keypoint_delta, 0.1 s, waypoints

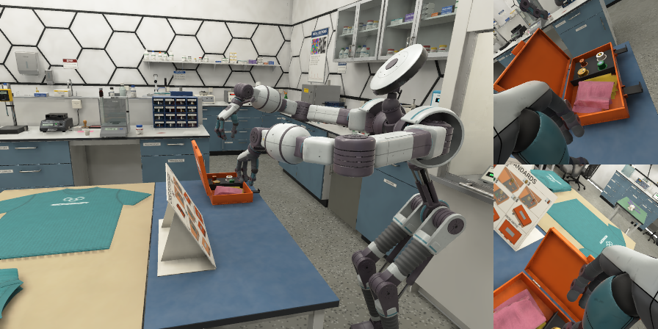R -89 325 1666, 7 100 4, -87 8 -48, 30, tips 21 32 153, 34 83 155, 9 84 154. L 16 473 1376, 0 100 0, 62 0 -78, 30, tips 22 -32 153, 33 -83 155, 9 -83 155. Base. Camera 1445, 1 28 96, 100 -3 0

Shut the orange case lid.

R452501488532491504510503506t500495500i500505500m500505500 L500500501503500495497500502t500500501i500500500 B500500500
